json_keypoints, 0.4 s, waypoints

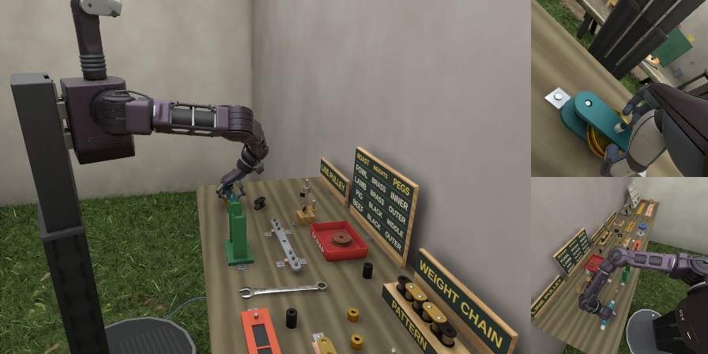R 421 -83 27, -1 2 -100, -95 32 2, 28, tips 12 11 91, 13 67 91, 5 36 60, -8 34 52, -18 34 48. Base. Camera -108 -1163 593, 49 79 -37, 85 -53 0
{"arm": {"points": [422.4, -84.4, 146.9, 443.4, -90.1, 26.4, 398.1, -75.0, 27.3], "thumb": [12.3, 11.1, 90.5], "index": [13.0, 67.0, 91.5], "middle": [5.4, 35.9, 60.3], "ring": [-8.4, 34.1, 52.1], "little": [-18.4, 33.7, 48.1]}, "base": [0.0, 0.0, 0.000]}

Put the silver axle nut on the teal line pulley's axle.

{"arm": {"points": [414.5, -115.0, 176.9, 428.8, -116.4, 56.7, 398.0, -110.2, 57.1], "thumb": [14.2, 17.5, 90.8], "index": [14.1, 59.0, 91.7], "middle": [5.4, 36.5, 61.9], "ring": [-8.4, 33.7, 54.9], "little": [-17.5, 32.9, 50.1]}, "base": [0.1, -0.3, 0.000]}
